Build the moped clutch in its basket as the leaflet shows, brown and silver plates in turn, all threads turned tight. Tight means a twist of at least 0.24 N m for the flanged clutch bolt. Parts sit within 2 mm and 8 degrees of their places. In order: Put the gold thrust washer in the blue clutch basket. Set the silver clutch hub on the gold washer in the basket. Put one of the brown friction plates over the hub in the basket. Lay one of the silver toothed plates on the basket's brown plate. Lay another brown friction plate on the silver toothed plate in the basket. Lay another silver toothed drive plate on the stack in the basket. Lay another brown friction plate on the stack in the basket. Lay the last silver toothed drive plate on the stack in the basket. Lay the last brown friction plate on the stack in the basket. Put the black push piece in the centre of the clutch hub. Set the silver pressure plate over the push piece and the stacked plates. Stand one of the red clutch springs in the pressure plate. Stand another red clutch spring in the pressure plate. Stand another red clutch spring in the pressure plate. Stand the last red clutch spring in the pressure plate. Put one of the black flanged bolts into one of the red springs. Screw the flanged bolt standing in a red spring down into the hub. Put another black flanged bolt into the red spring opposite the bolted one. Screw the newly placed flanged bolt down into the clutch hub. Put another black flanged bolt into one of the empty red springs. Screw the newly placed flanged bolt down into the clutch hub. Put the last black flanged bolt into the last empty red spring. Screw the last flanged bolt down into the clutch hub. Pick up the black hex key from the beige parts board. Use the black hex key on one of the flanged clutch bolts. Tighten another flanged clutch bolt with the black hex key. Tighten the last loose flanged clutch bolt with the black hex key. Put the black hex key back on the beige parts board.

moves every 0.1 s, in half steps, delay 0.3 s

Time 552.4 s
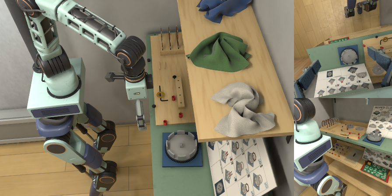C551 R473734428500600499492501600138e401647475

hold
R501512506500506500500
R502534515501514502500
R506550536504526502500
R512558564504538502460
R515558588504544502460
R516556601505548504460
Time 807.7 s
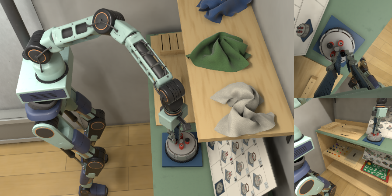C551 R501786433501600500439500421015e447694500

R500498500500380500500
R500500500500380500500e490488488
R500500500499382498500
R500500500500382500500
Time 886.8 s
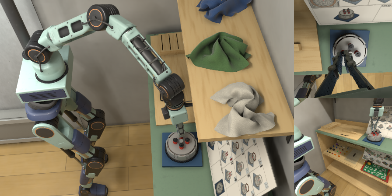C551 R507786439509600501504500400008e444689501

R500502500507570500500
R500502500503526501500
hold
hold
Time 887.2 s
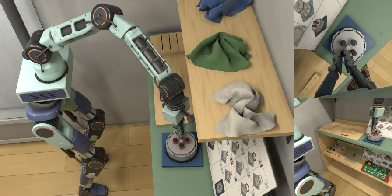C551 R507786439509600500436506424008e446692504

R500500500500500500510
R500500500500500500507
hold
hold
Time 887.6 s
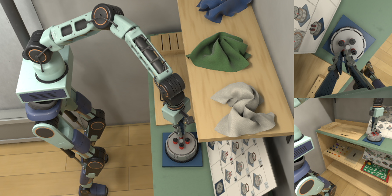C551 R507786439509600500434506425008e446692504

R500500500500492500500
R500498500497450499500e499498494
R499496498493406500500
R499498498490386499500
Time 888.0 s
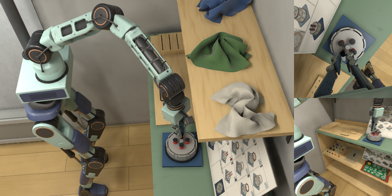C551 R507786440509600500436506423015e446692504

R500500500491380496500
R501500502491380496500
R500500500490380499500
R500498500490380499500
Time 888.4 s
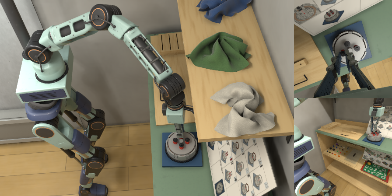C551 R507786439509600501509500400015e444689501

R500500500490382499500
R500500500491382496500
R500500500491380496500
R500500500490382499500
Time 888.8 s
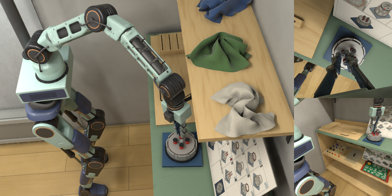C551 R507786439508600500583493445015e441686496

R500500500490382499500
R500500500490382499500
R499500498490380499500e488496481
R500500500492380498500
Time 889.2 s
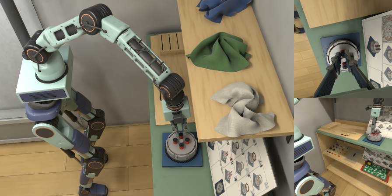C551 R507786439509600500595492531015e438683491

R501500502492380498500
R500500500489382497500
R500500500489382497500
R500500500490380499500
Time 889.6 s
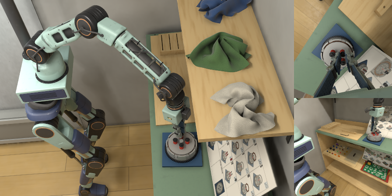C551 R507786439509600501534496594015e435682486

R499500498490380499500
R500500500492382498500
R500500500492382498500
R500500500490382499500
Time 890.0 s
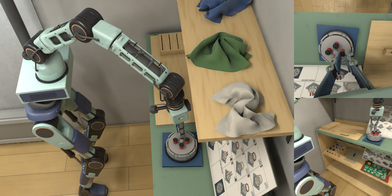C551 R507786439509600500448504586015e431681481

R500502500490380499500
R500500500490380499500
R500500500491380496500
R500500500491380496500
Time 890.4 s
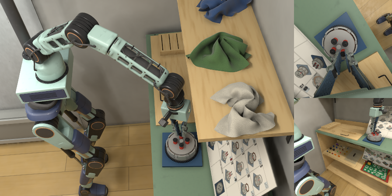C551 R507786439508600501401508513015e428682475

R500500500492390498500
R500500500494432499500
R500500500497476499500
hold
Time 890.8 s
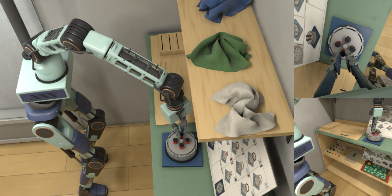C551 R507786439509600501427507432015e425684469

hold
R500502500
R500504500500500500485
hold
hold
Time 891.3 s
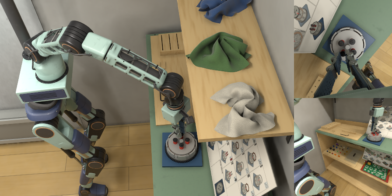C551 R507786439509600500434506425015e425684469

hold
hold
hold
R500500500502508499500
